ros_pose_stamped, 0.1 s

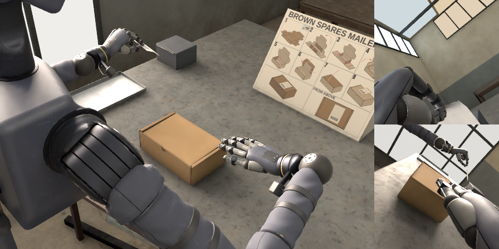R 481 -217 778, -3 41 -91, 2 91 41, 29, tips 55 104 74, 27 144 97, 4 153 102, -18 144 97, -40 123 85. L 626 380 885, 88 1 -47, -47 -1 -88, 0, tips 16 -40 124, 18 -51 125, 6 -45 63, -10 -43 56, -22 -41 51. Base. Camera -195 -682 1565, 56 56 -61, 72 -70 1
right_pose: {position: {x: 0.4809, y: -0.2170, z: 0.7779}, orientation: {x: -0.009, y: -0.978, z: -0.209, w: 0.015}}
right_gripper: {position: 0.0294}
right_thumb: {thumb_x: 0.0552, thumb_y: 0.1039, thumb_z: 0.0742}
right_index: {index_x: 0.0269, index_y: 0.1437, index_z: 0.0971}
right_middle: {middle_x: 0.0040, middle_y: 0.1529, middle_z: 0.1022}
right_ring: {ring_x: -0.0178, ring_y: 0.1443, ring_z: 0.0973}
right_little: {little_x: -0.0400, little_y: 0.1229, little_z: 0.0853}
left_pose: {position: {x: 0.6255, y: 0.3797, z: 0.8852}, orientation: {x: -0.610, y: 0.603, z: -0.364, w: 0.364}}
left_gripper: {position: 0.0000}
left_thumb: {thumb_x: 0.0156, thumb_y: -0.0399, thumb_z: 0.1240}
left_index: {index_x: 0.0177, index_y: -0.0508, index_z: 0.1251}
left_middle: {middle_x: 0.0064, middle_y: -0.0446, middle_z: 0.0628}
left_ring: {ring_x: -0.0104, ring_y: -0.0433, ring_z: 0.0556}
left_little: {little_x: -0.0218, little_y: -0.0415, little_z: 0.0512}
base: {forward: 0.0000, left: 0.0000, turn_left: 0.000}

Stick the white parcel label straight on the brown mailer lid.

right_pose: {position: {x: 0.4810, y: -0.2171, z: 0.7777}, orientation: {x: -0.009, y: -0.978, z: -0.209, w: 0.015}}
right_thumb: {thumb_x: 0.0549, thumb_y: 0.1039, thumb_z: 0.0743}
right_index: {index_x: 0.0269, index_y: 0.1437, index_z: 0.0972}
right_middle: {middle_x: 0.0041, middle_y: 0.1525, middle_z: 0.1027}
right_ring: {ring_x: -0.0178, ring_y: 0.1451, ring_z: 0.0971}
right_little: {little_x: -0.0399, little_y: 0.1222, little_z: 0.0858}
left_pose: {position: {x: 0.6017, y: 0.3310, z: 0.8871}, orientation: {x: -0.608, y: 0.603, z: -0.365, w: 0.365}}
left_thumb: {thumb_x: 0.0162, thumb_y: -0.0466, thumb_z: 0.1212}
left_index: {index_x: 0.0186, index_y: -0.0428, index_z: 0.1220}
left_middle: {middle_x: 0.0064, middle_y: -0.0447, middle_z: 0.0627}
left_ring: {ring_x: -0.0107, ring_y: -0.0437, ring_z: 0.0553}
left_little: {little_x: -0.0210, little_y: -0.0406, little_z: 0.0519}
base: {forward: 0.0000, left: 0.0001, turn_left: 0.000}
